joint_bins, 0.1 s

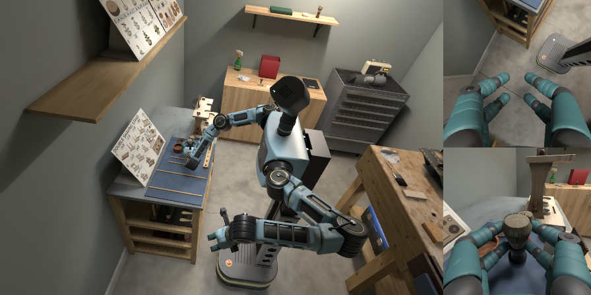R joints 69 9 -132 55 -136 105 57, 522 -330 101, 22 -96 -18, -97 -23 0, 30, tips 18 -23 129, 19 23 130, -19 19 130, -19 -19 130. L joints 73 136 -67 133 -58 76 -155, 264 420 342, 24 -26 -93, -87 -48 -9, 21, tips 19 18 131, 19 -19 131, -19 -19 131, -19 18 131. Torso joints 812. Base. Camera 305 821 1155, 0 -74 -67, -99 -10 11

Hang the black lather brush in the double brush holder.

137 134 129 143 129 134 129 36 128 128 128 128 128 128 128 128 128 128 128 128 128 128 128 128 128 128 128 48 128 128 128 128 128 128 128 128 128 128 128 128 128 128 128 128
